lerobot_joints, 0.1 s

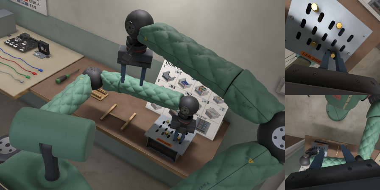R joints 150 31 -96 112 -34 95 -128, 430 -4 482, 0 0 -100, -47 88 0, 54. L joints 93 14 -82 101 94 -98 -69, 669 -157 95, 0 1 -100, 39 -92 0, 20. Torso joints 506. Base. Camera -243 -410 1034, 70 37 -61, 55 -82 13
{"right_j1.pos": 150.0, "right_j2.pos": 30.6, "right_j3.pos": -96.2, "right_j4.pos": 111.7, "right_j5.pos": -33.6, "right_j6.pos": 94.9, "right_j7.pos": -127.6, "right_grip.pos": 49, "left_j1.pos": 92.6, "left_j2.pos": 13.7, "left_j3.pos": -81.8, "left_j4.pos": 101.2, "left_j5.pos": 93.6, "left_j6.pos": -98.4, "left_j7.pos": -69.3, "left_grip.pos": 18, "t1.pos": 505.7, "forward.pos": 0.0, "left.pos": 0.0, "turn_left.pos": 0.0}

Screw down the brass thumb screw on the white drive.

{"right_j1.pos": 150.0, "right_j2.pos": 30.6, "right_j3.pos": -96.2, "right_j4.pos": 111.6, "right_j5.pos": -33.6, "right_j6.pos": 95.0, "right_j7.pos": -127.6, "right_grip.pos": 49, "left_j1.pos": 93.2, "left_j2.pos": 13.6, "left_j3.pos": -82.3, "left_j4.pos": 100.8, "left_j5.pos": 94.3, "left_j6.pos": -98.0, "left_j7.pos": -43.0, "left_grip.pos": 18, "t1.pos": 504.5, "forward.pos": 0.0, "left.pos": 0.0, "turn_left.pos": 0.0}
